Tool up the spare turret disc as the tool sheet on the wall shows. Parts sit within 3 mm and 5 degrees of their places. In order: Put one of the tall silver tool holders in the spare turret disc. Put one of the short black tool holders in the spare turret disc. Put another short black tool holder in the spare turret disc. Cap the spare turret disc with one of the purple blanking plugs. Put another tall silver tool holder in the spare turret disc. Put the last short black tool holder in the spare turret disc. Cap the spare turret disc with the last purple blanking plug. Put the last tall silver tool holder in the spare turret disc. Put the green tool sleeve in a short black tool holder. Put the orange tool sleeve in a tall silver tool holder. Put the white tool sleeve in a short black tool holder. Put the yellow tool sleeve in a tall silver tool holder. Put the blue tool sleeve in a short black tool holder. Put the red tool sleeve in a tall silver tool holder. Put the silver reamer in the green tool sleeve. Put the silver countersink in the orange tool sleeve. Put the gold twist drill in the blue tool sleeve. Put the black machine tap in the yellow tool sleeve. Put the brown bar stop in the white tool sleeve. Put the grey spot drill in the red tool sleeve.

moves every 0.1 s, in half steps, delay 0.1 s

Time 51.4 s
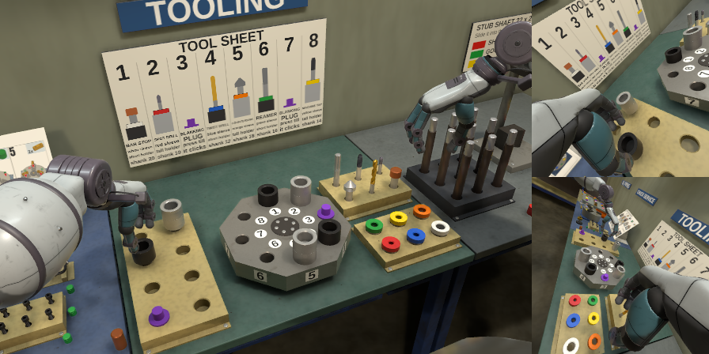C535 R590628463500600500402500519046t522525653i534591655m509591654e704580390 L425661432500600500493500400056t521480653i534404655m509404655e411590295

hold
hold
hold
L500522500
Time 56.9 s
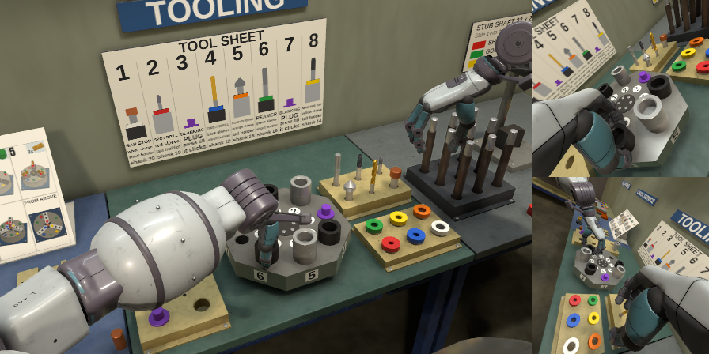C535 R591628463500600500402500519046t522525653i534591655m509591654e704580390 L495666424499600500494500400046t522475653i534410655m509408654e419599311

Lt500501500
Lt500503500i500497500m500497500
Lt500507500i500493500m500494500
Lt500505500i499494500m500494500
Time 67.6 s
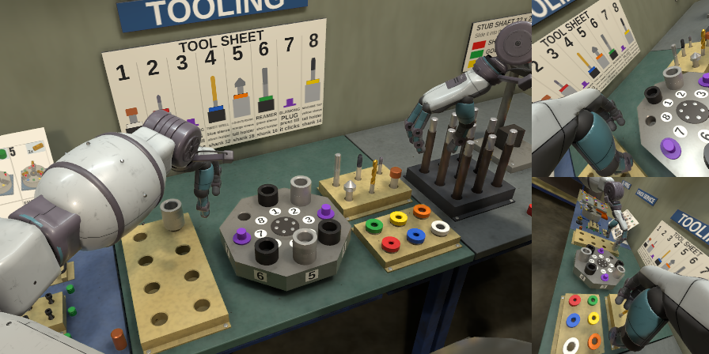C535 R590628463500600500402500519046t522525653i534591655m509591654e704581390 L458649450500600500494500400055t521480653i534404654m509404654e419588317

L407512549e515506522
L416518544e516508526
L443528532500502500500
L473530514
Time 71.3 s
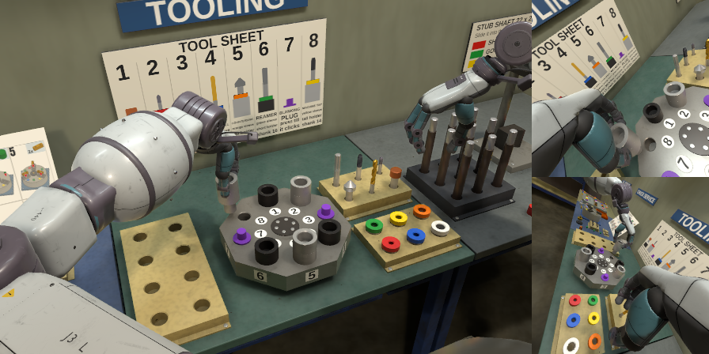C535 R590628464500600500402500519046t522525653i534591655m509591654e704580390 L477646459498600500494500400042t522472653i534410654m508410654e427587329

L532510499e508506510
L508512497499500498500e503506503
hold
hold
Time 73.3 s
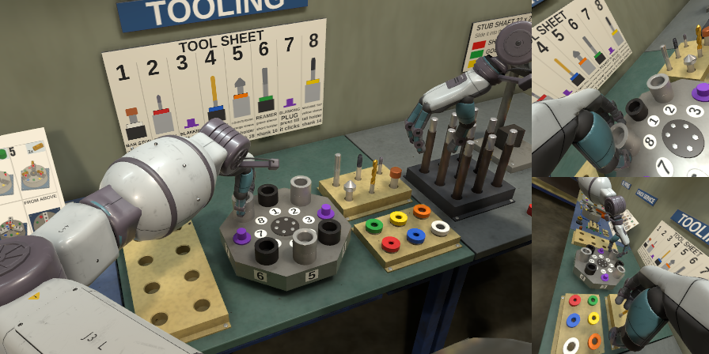C535 R591628463500600500402500519046t522525653i534591655m509591654e704580390 L481660459496600501494501400046t521474653i535408654m509408655e429593331

Lt500502500i500497500m500497500
Lt500507500i499493500m500494500
Li499494500
Lt500504500i499498500m500498500
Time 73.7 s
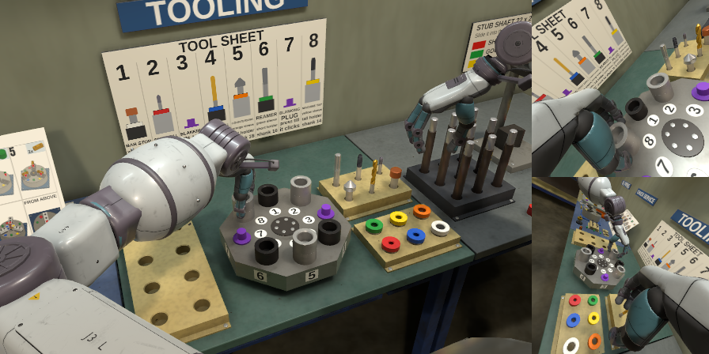C535 R591628463500600500402500519046t522525653i534591655m509591654e704581390 L481660459496600501494501400057t521480653i534402655m509403655e429593331

R490496497500502500500 L500488500i500501500m500501500
R476490494500504500500 L500466500i500502500
R453496488500510500500 L499436496t500499500
R429514481500518500500 L495412491500502500500
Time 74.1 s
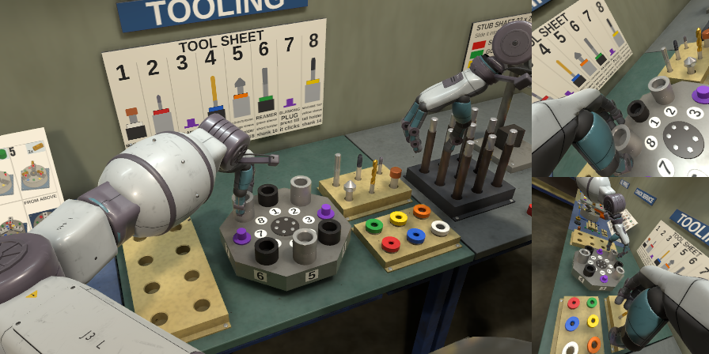C535 R586627462500600500403500523046t522525653i534591655m509591654e702581392 L481654459496600501494501400057t521481653i534403655m509404655e428590330

R414538476500526500500 L477408472500508500500e472452470
R411552477500532500500 L455422446499514498500
R420568478500532500500 L434446424499520498500
R434584482503528501500e467526521 L425466412497524499500
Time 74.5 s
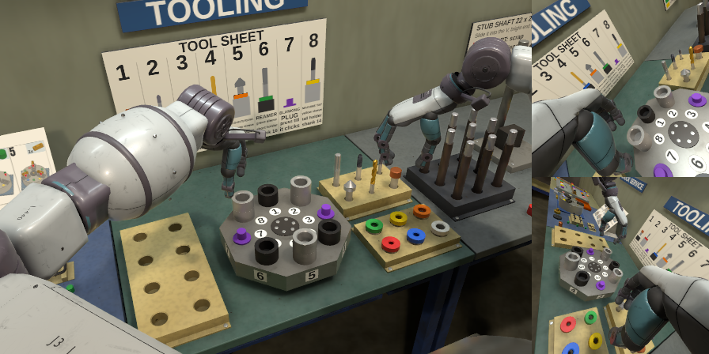C535 R569637458501600499409501542046t522525653i534591655m509591654e695584398 L474638449496600502485502401056t521480653i534403655m509404655e420583320

R453598488503522501500e475530513 L424476409497528497500
R475606494501516502500e481536507 L426478408497530497500
R489610498501512502500e484540504 L426480408497530497500
R497606499502508499500e492544496 L424480409497532497500
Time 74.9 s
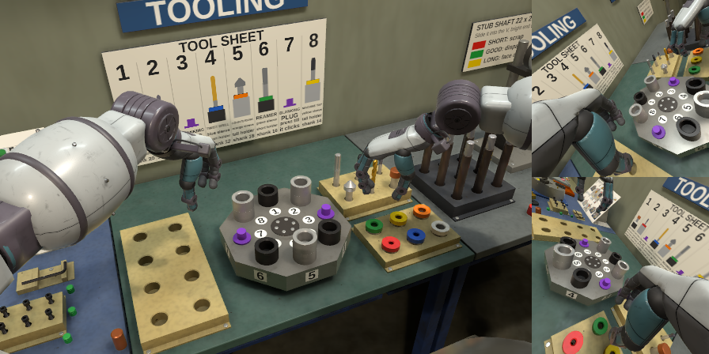C535 R562658456500600499415501553046t522525653i534591655m509591654e690591400 L459633430497600502465501406056t521480653i534404655m509404655e411580299

R499588498502506499500e494538496 L424482409497530497500
R500560500e495524498 L422480409497528497500
R501532502 L424486409495526498500
R502512499 L427490412497524499500
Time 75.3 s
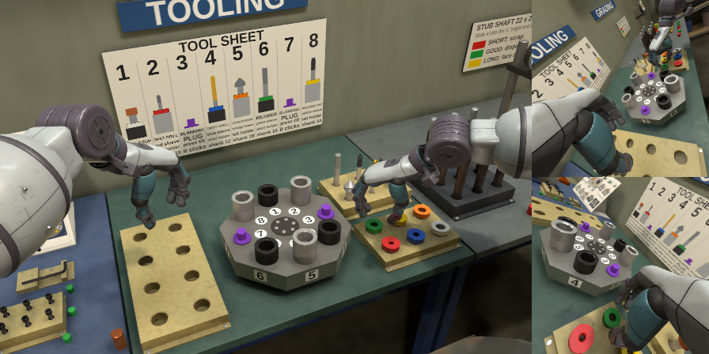C535 R562672456501600500417501556046t522525653i534591655m509591654e689597399 L443629411499600502447501415056t521480653i534404655m509404655e407579280

R502504499 L443494432497518499500
L469490462
L490490489
hold
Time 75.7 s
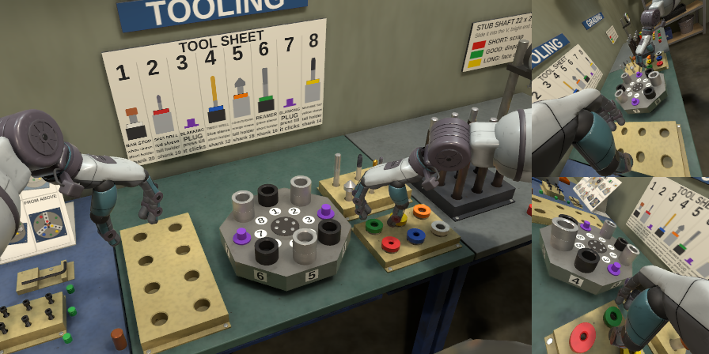C535 R562672456501600500417500556046t522525653i534591655m509591654e689597399 L436626402499600501440501420056t521480653i534404655m509404655e406579272

hold
hold
hold
hold
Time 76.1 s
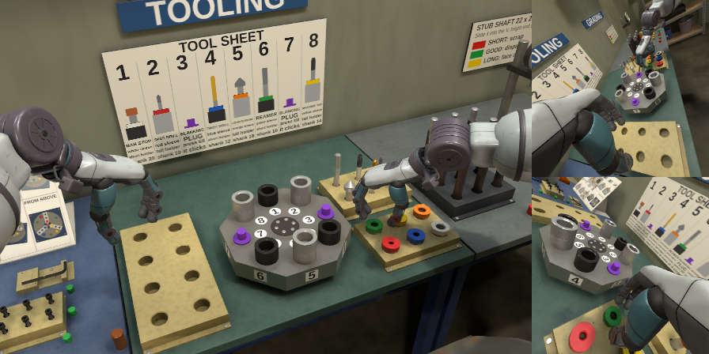C535 R562672456501600500417500556046t522525653i534591655m509591654e689597399 L436626402499600501441500420056t521480653i534404655m509404655e406579272

R492502496
R487508494
R489516493499498498500
R497522497t500501500i500498500m500499500
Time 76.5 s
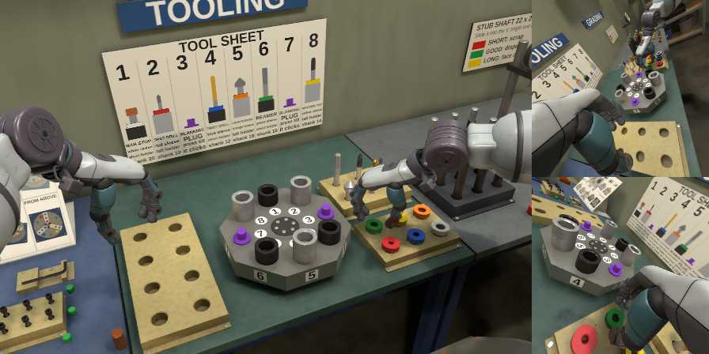C535 R560674455501600500417501555046t522525653i534591655m509591654e688598400 L436626402499600501441500420056t521480653i534404655m509404655e406579272

R500520500t500504500i500495500m500495500
R500518500t500504500i500495500
Rt500504500i500495500m500495500
R500504500t500503500i500495500m500495500
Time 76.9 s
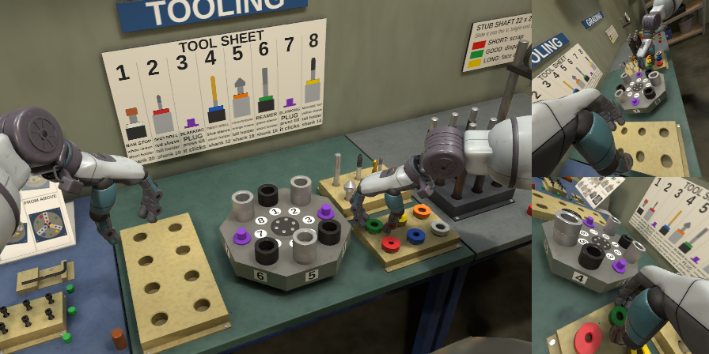C535 R560677454501600500416501555037t522529653i534586655m509586654e687600400 L436626402499600501441500420056t521480653i534404655m509404655e406579272

Rt500499500i500499500m501500500
Rt500508499i500497499m500497499
Rt501517496i499493498m500494497
Rt502524494i499490497m499490496
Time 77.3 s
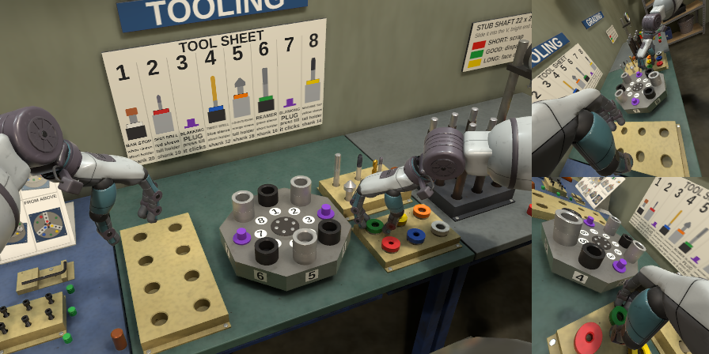C535 R560677455501600500416501555034t522531653i534584654m509585654e687600400 L436626402499600501441500420056t521480653i534404655m509404655e406579272

Rt502522494
Rt502522494i498488497m500489496
R500498500m500489497
R500492500
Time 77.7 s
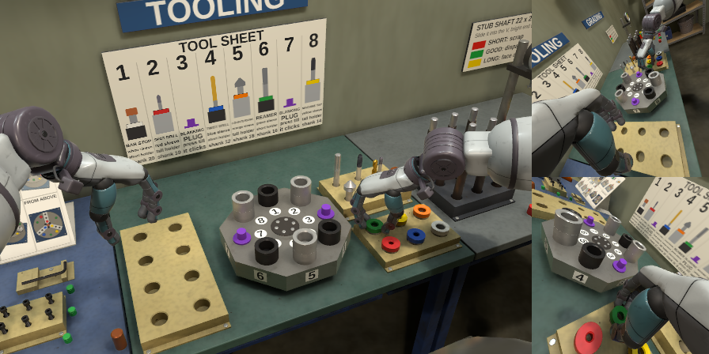C535 R560677455501600500416501555032t522532653i534583654m509585654e687600400 L436626402499600501441500420056t521480653i534404655m509404655e406579272

R500484500
R500470500
R497456499
R493432498e504472505
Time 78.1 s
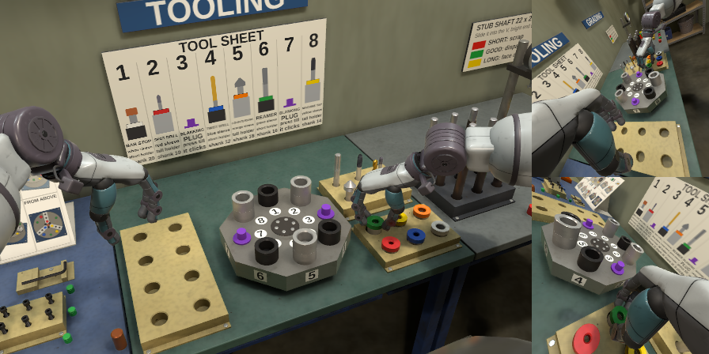C535 R560672455501600500417501555032t522532653i534583654m509585654e688598400 L436626402499600501441500420056t521480653i534404655m509404655e406579272

R485416493e499466509
R467404485498502501500e490468514
R448408474498502501500e472474523
R428420467500502500500e454482532
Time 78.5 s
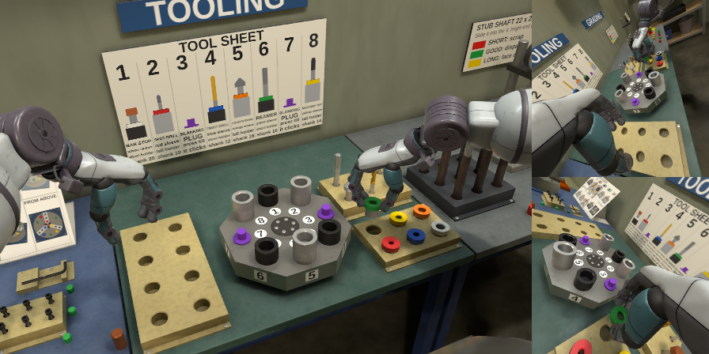C535 R554654452501600499417501556032t522532653i534583654m509585654e685592403 L436626402499600500441500420056t521480653i534404655m509404655e406579272

R413436462500502500500e439488537
R405454456500504500500e427496540
R401462456500504500500e419496540
R399472452500504500500e412500539
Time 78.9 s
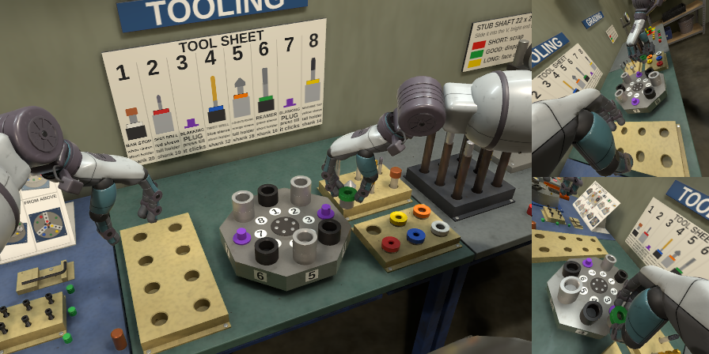C535 R535644443501600499418501558032t522532653i534583654m509585654e671590410 L436627402499600500441500420056t521480653i534404655m509404655e406579272

R397474453500504500500e407500536
R397478453500504500500e404502533
R397478453500504500500e400500530
R397488451e398504525 Le500494500
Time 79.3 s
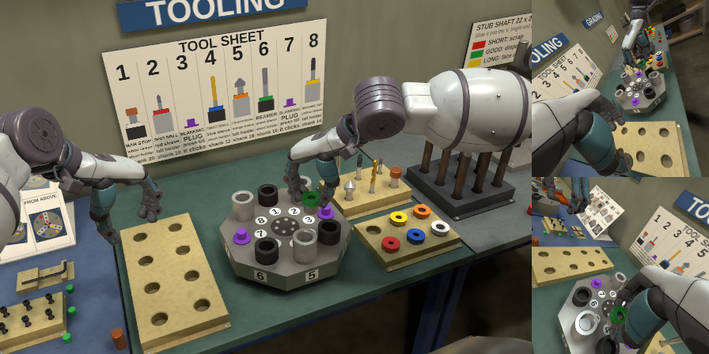C535 R514639433501600499420502560032t522532653i534583654m509585654e651591417 L436627402499600500441500420056t521480653i534404655m509404655e406579272

R399502452501504502500e400508518
R415534461e418524509
R438558470e439536501
R467560485t500522494i499489497m500489496e467534497
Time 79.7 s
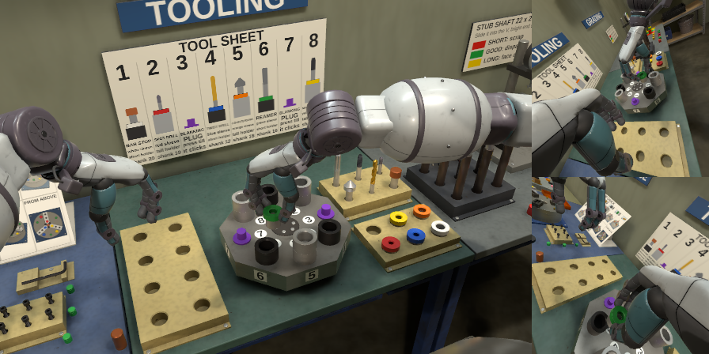C535 R497645424501600499421501562032t522532653i534583654m509585654e633595419 L436627402499600500441500420056t521480653i534404655m509404655e406578272

R490542495
R502520499
hold
R500496500
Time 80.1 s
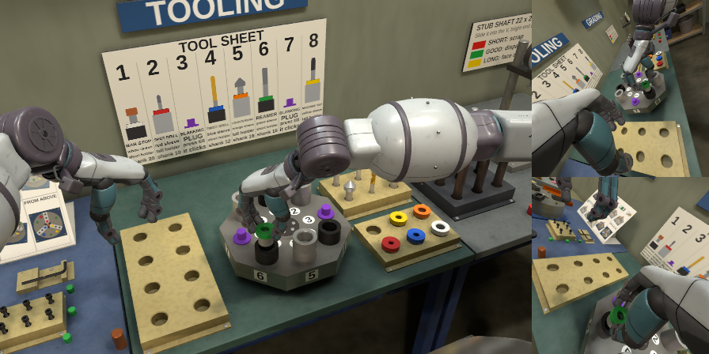C535 R495651424501600500421501562032t522532653i534583654m509585654e632598419 L436626402499600501441500420056t521480653i534404655m509404655e406578272

hold
R500500500
R500508500501502497500
R499516498
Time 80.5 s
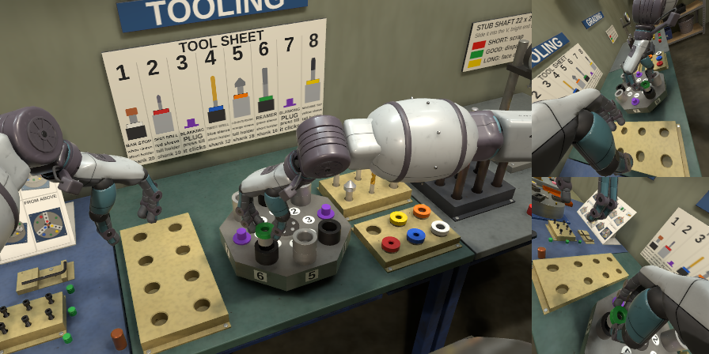C535 R495652424501600500422501562032t521532653i534583654m509585654e632598419 L436627402499600501441500420056t521480653i534404655m509404655e406578272

R499528498501500497500
R500532500
R502532499
R502526499t501516496i498492498m500491497
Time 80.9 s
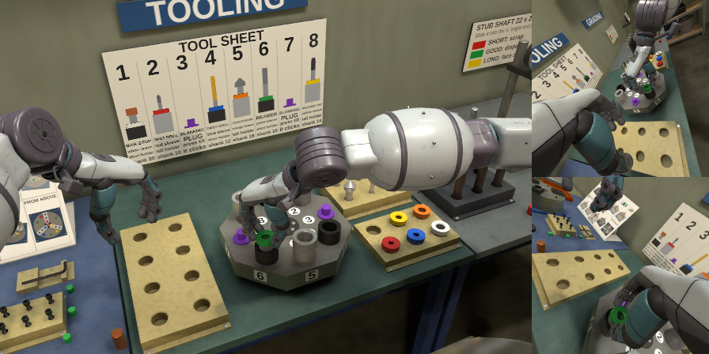C535 R495658424502600500422502562032t521532653i534583654m509585654e631602418 L436627402499600501441500420056t521480653i534404655m509404655e406578272

R502516499t500506499i499497499m500497499
R500508500t500499500i500501500m500501500
hold
Ri500501500m500502501
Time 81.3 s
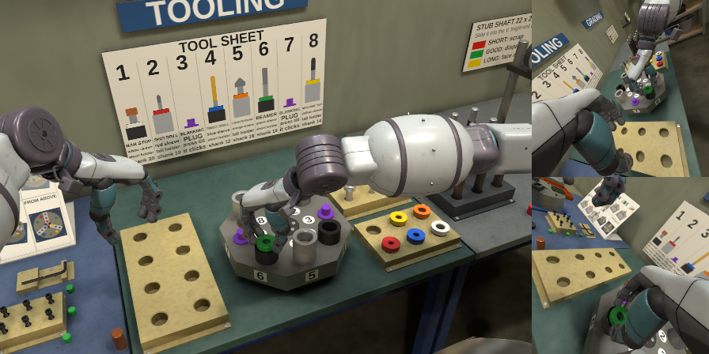C535 R495659424502600501422501562035t522529653i534584654m509585653e631603418 L436626402499600501441500420056t521480653i534404655m509404655e406578272

Rt500501500i500501500
Rt500498500i500503500m500505501
Rt500496500i500506500m500508501
R502504499t500496499m500509501
R500488500t500498500m501508502e501486504
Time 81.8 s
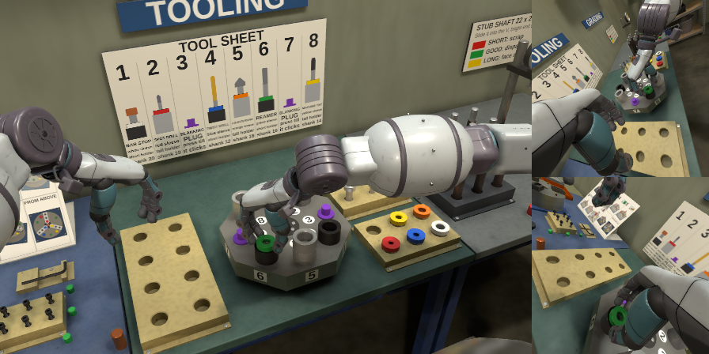C535 R495660424502600501422501562043t521526653i534589654m509589654e631603418 L436626402499600501441500420056t521480653i534404655m509404655e406578272

R503464501m500501500e502474506
R520440508i499500500m500498500e517464506
R542434516e544460505
R571452531
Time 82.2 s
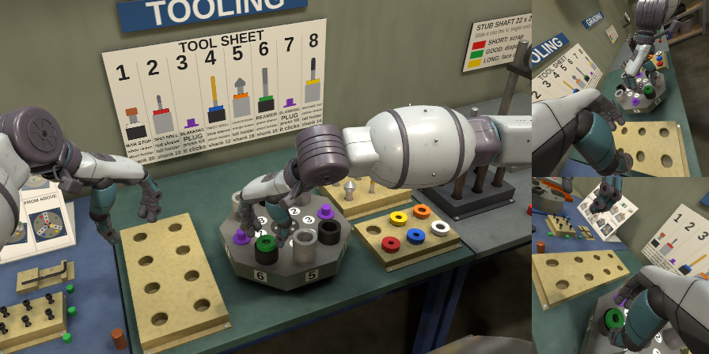C535 R498652425502600501422501562046t521525653i534591654m509592654e635597419 L436627402499600501441500420056t521480653i534404655m509404655e406578272

R589478540m500499500
R601506544e599496480
R601518544e600494476
R601520544e598494472
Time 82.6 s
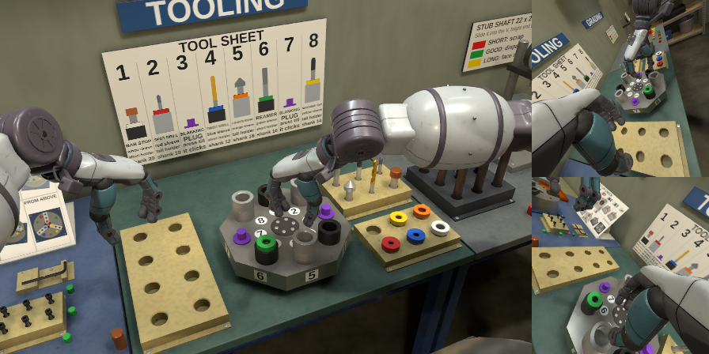C535 R516648433502600501422501562046t521525653i533591654m509591654e655594416 L436626402499600501441500420056t521480653i534404655m509404655e406578272

R601522544e591496469
R601522544e588496466
R599522544e585492464
R599522544e582492461
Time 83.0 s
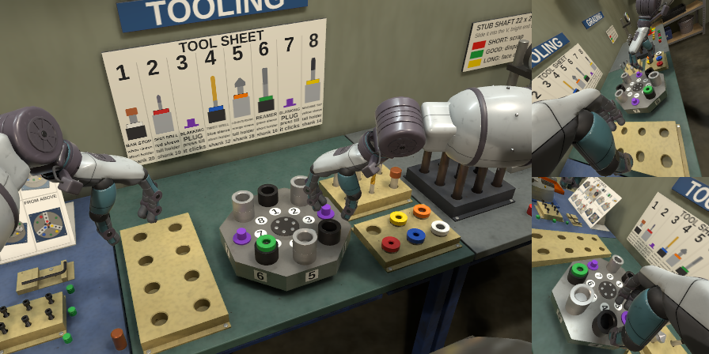C535 R537653442502600500422501562046t521525653i533591654m509591654e674593409 L436626402499600501441500420056t521480653i534404655m509404655e406578272

R599522544e577490461
R599520544e574490458
R601524542e570490457
R601520544e565490457
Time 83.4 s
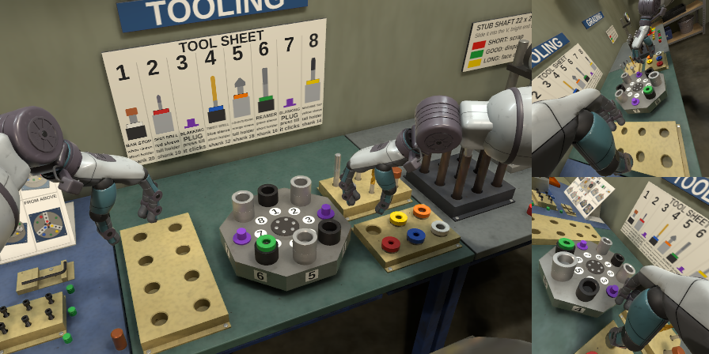C535 R557657451502600500422502562046t521525653i533591654m509591654e689591400 L436627402499600501441500420056t521480653i534404655m509404655e406578272

R601522544e559488459
R599522544e554488461
R599520542e546486464
R594526540
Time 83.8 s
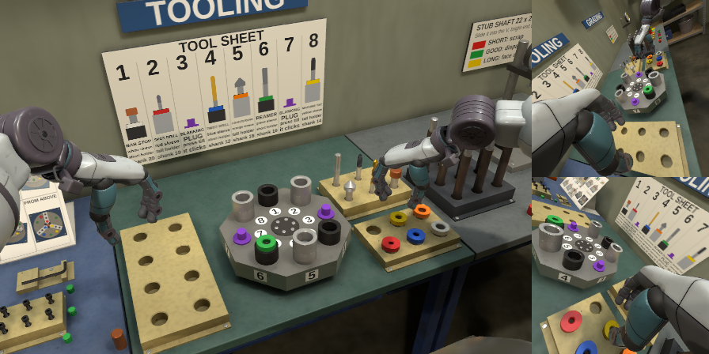C535 R578662461502600500422502562046t521525653i533591654m509591654e700589392 L436626402499600501441500420056t521480653i534404655m509404655e406578272

R584528537
R556536524
R526534512
R503522503
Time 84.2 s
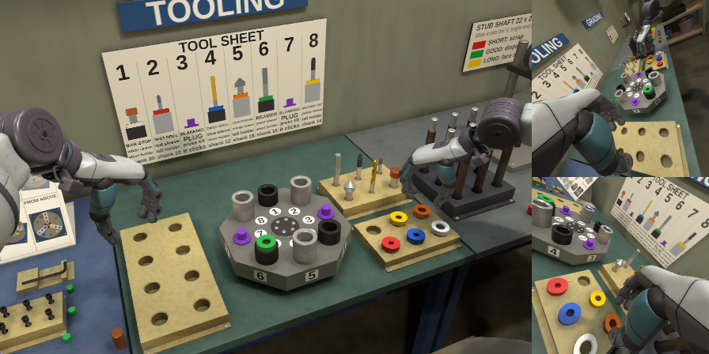C535 R593668467502600500422502562046t521525653i533590654m509591654e705589388 L436626402499600501441500420056t521480653i534404655m509404655e406578272

hold
hold
hold
R499516498501500502500
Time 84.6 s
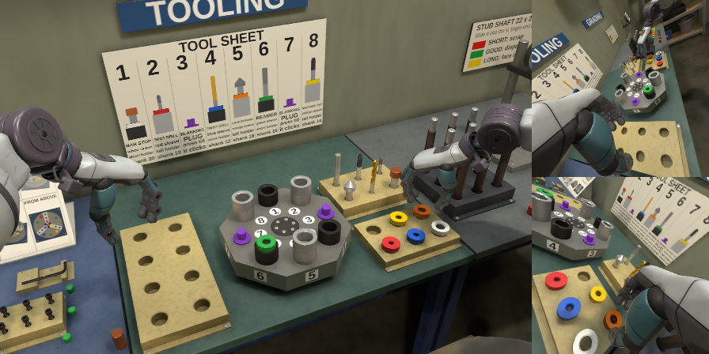C535 R593670467502600500422502562046t521525653i533590654m509591654e705590388 L436626402499600501441500420056t521480653i534404655m509404655e406578272

R498532501t500502500m500498500
R498538501t500505500i500496500m500495500
R500530500
R502518499t500504500i500496500m500495500
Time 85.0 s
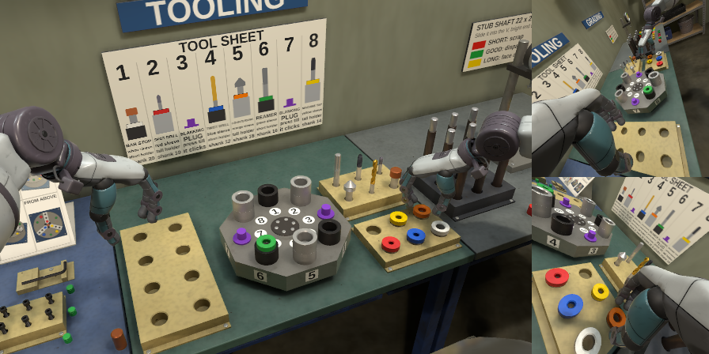C535 R592676467501600500421501562040t521528653i533588654m509588654e704592388 L436627402499600501441500420056t521480653i534404655m509404655e406578272

Rt500504500i500496500m501500500
R500500500t500499500m500501500
Rt500503499i500499500m500497499
Rt501512497i499496499m499492498
